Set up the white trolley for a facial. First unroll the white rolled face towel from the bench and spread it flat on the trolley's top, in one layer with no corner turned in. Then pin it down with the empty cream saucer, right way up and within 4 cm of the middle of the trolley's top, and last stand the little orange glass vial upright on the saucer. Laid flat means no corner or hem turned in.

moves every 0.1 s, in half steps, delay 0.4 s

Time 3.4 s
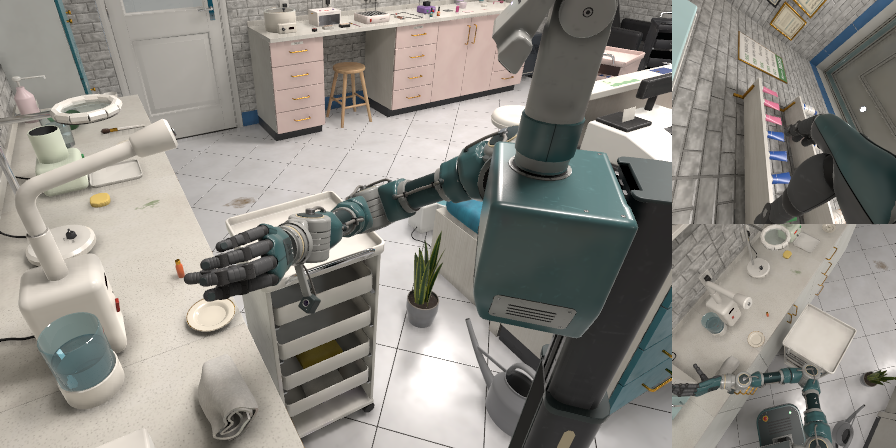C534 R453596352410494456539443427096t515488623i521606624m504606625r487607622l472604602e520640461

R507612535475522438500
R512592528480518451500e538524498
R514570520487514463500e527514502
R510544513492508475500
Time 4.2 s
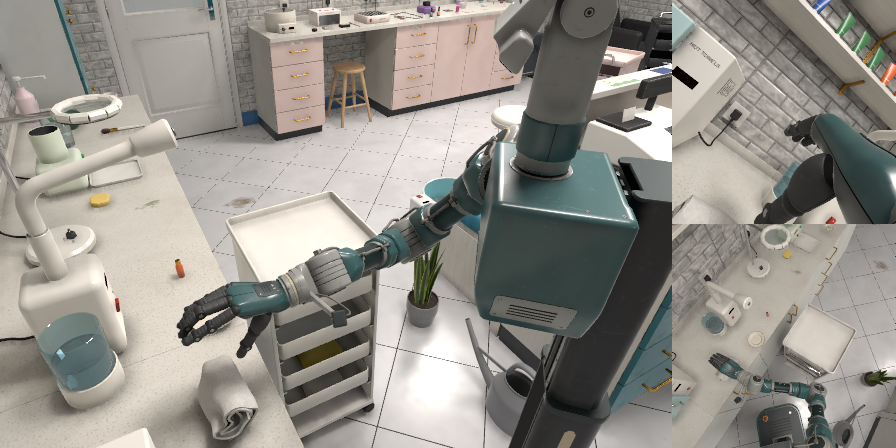C534 R447650374435569468439428467096t515488623i521606624m504606625r487607622l472604602e543659460

hold
hold
hold
R504498495
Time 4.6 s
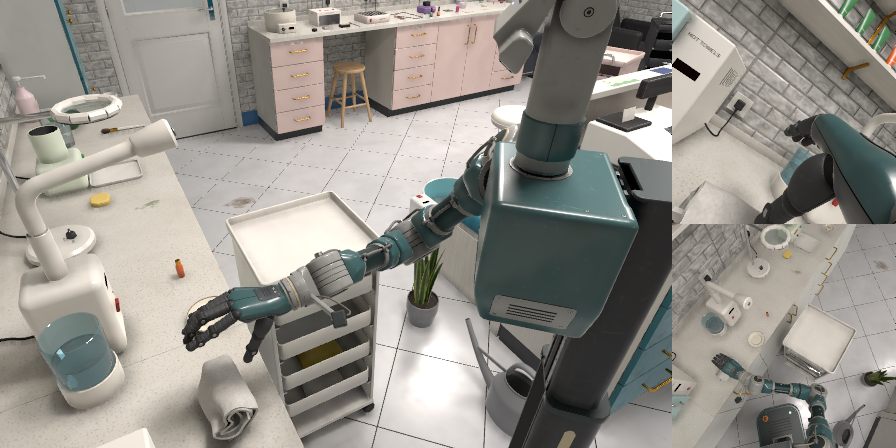C534 R447652374437571468436430468096t515488623i521606624m504606625r487607622l472604602e543659460

hold
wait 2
R503518498t500501500i500499500r500497500l500498501
R504536500t500506502i500497501m500498500r500495500l500497502
R505546501t500502501i500498501r500498500l500499501
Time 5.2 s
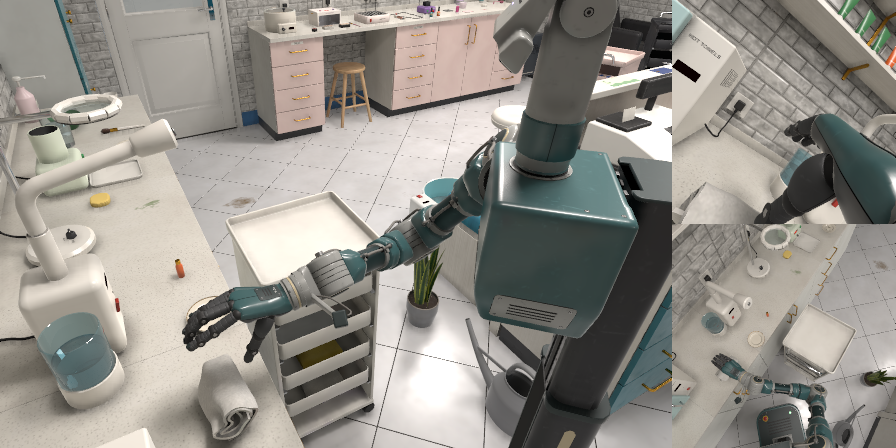C534 R448651374437571468437429468096t515488623i521606624m504606625r487607622l472604602e543659459

R505542501t500506501i500494501m500495500r500495500l500498501
R505544501i500495500m500495500l500497502
R505544501t500505500i500497500m500495500r500495500l500496502
R507546503t500503500m500495500r500496500
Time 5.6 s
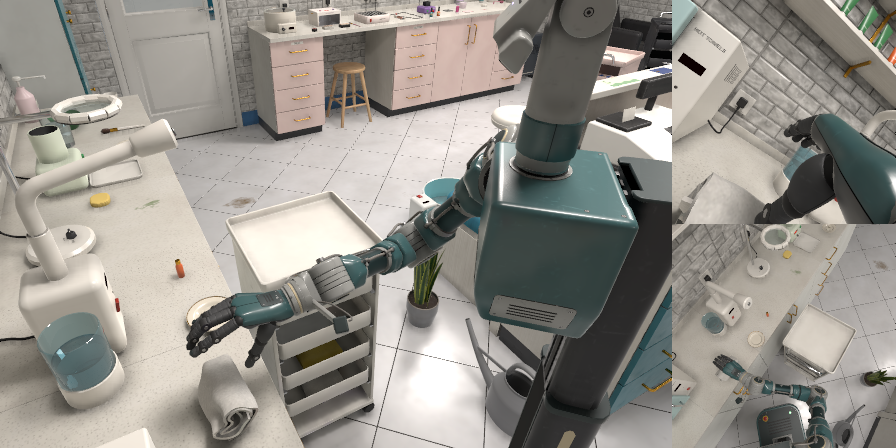C534 R448657375437571468437429468096t515491624i521604625m504605625r488603622l472602603e546661459

R508546502i500501498m500495500r500495500l500497501
R507544500i500498498m500495500
R504540500t500501499i500507498m500495500r500496500
R499532498t500504500i500509499m500496500r500497500l500497501
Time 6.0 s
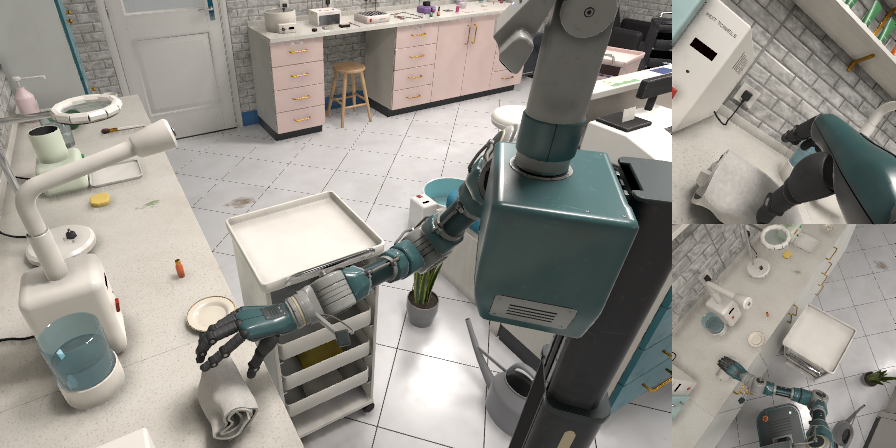C534 R449666375437571468437430468086t515496625i521595627m504599625r488598622l472598606e552664457

R492520495498500501500t500505500m500495500r500496500l500496502
R491514493t500505500
R491512493t500504500i500501500m500495500r500496500l500496502
R491512493t500504500m500497500
